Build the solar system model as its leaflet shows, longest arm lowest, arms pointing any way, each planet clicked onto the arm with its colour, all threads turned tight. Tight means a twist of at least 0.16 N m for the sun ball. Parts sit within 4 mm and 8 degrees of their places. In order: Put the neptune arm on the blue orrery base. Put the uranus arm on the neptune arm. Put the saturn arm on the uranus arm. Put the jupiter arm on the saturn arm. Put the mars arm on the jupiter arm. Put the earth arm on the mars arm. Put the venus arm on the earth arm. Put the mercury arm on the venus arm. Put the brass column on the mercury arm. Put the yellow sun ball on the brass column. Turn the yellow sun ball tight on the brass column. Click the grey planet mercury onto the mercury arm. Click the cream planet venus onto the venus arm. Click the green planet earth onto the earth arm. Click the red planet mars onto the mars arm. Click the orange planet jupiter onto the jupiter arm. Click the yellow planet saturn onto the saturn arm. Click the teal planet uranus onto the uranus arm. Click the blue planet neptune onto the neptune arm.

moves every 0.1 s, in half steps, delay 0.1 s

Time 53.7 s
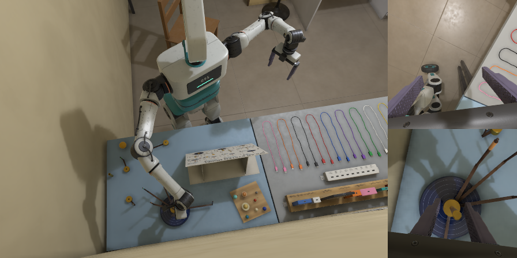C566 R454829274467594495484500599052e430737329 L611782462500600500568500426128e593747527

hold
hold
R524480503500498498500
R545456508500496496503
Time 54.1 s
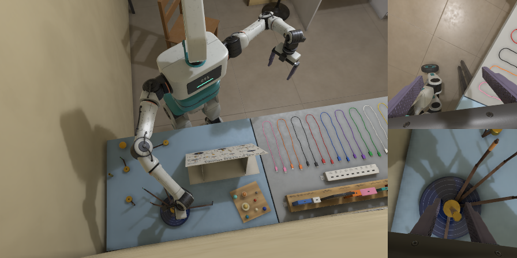C566 R456827274467594495483500599052e431736329 L611782462500600500568500426128e593747527

R545424508501490490500
R529408514504482482500
R504432547507478477500
R485470585509476473500
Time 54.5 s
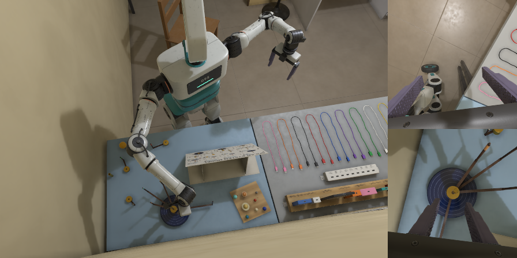C566 R463811280480598493471500596055e421728332 L611782462500600500568500426128e593747527

R477500604511474475500
R472518611511476477500e387512548
R472524613513478477500
R472526615515480480500
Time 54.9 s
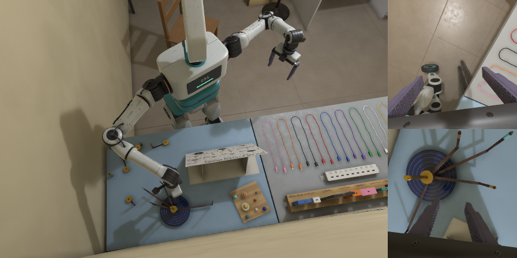C566 R457813303499600498454501589055e395730342 L611782462500600500568500426128e593747527

R472526615515480480500
R471524617515478480500
R469524617516478482500
R469524617518478482500
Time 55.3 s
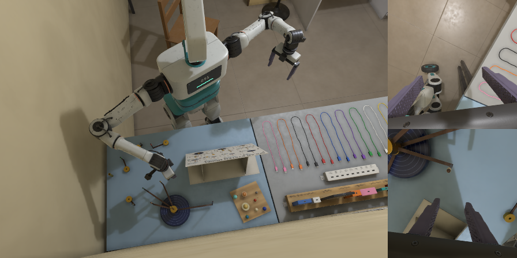C566 R451818329513599509440501580055e377739358 L611782462500600500568500426128e593747527

R469524617518478482500
R469522619518478482500e453532587
R469522619520478484500e459528586
R469520617520478484500e467520585
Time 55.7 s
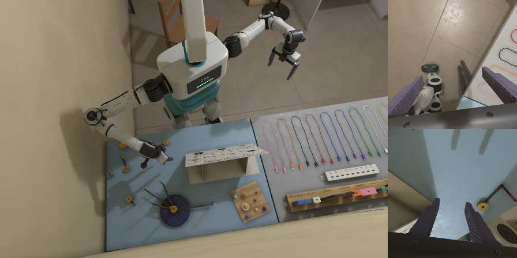C566 R444823355524594524427501569055e366745378 L611782462500600500568500426128e593747527

R468522615520478484500e476514582
R469526607520478486500e481508570
R479536574517482490500e494484517
R492542535513486494500e506474467
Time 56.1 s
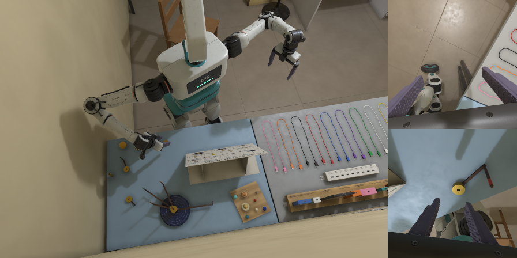C566 R438829377529587541418501557055e362746391 L611782462500600500568500426128e593747527

R497530510508492497500e507480463
hold
R500500500
hold
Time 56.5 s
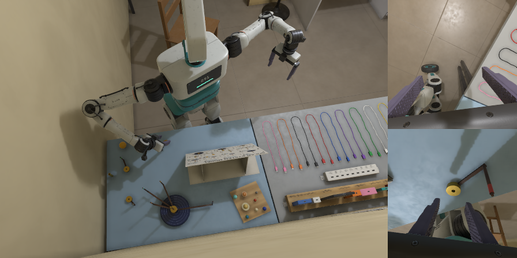C566 R438833378528585545416500554055e363743386 L611782462500600500568500426128e593747527

R500504500
R502528498e508488471
R502552498e517484448
R500552500e516486450
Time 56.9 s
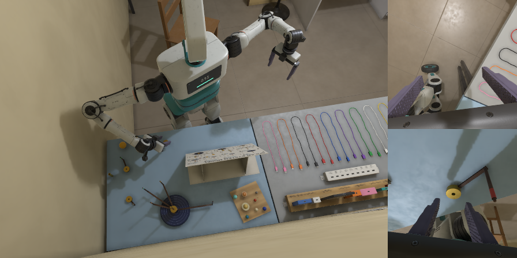C566 R438839378528585545416500554055e365741380 L611782462500600500568500426128e593747527

R500538500e515490462
R500518500498500500500
R500504498
hold
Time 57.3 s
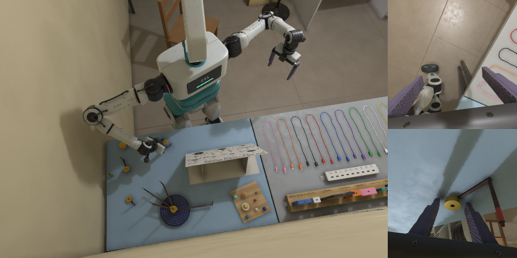C566 R438844378528585545416500554055e367740375 L611782462500600500568500426128e593747527

R500500500500500500460
R500500500500500500460
R500500500500500500460
hold
R500500500500500500460
R500500500500500500490
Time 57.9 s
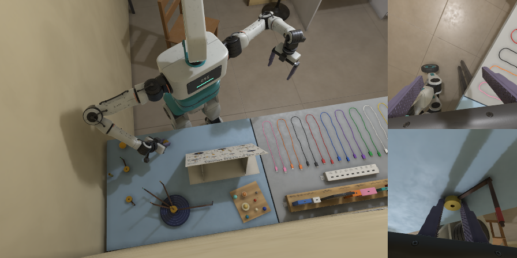C566 R438844378528585545416500554035e367740375 L611782462500600500568500426128e593747527

R500500500500500500490
R500500500500500500490e501496494
Re501492492
hold
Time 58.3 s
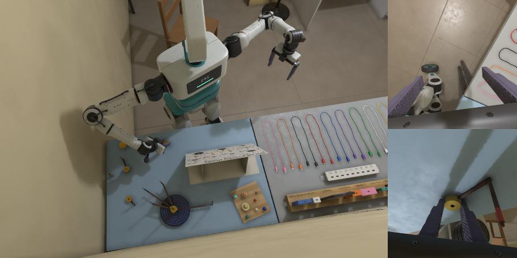C566 R438844378528585545416500554035e367739374 L611782462500600500568500426128e593747527

hold
hold
hold
R502468496500504500500
R506436485500514500500
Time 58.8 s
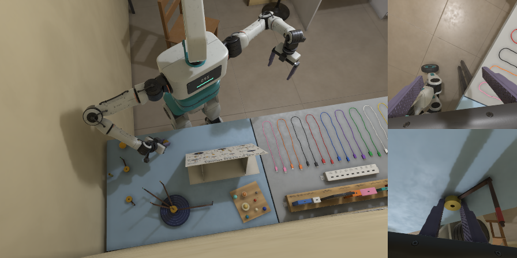C566 R439841378529585544416500555035e366739376 L611782462500600500568500426128e593747527

R513430447500532500500
R521438410500550500500
R526444390502558498500e494508517
R528448387500558498500e497510506
